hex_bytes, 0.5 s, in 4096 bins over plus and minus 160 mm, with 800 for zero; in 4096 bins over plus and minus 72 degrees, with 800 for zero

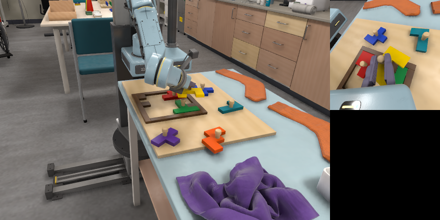R 95 338 817, 56 47 68, 76 3 -65, 16. Camera 437, 1 47 88, 100 -1 0

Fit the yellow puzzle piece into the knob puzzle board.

78C5C684F91681B740FFF
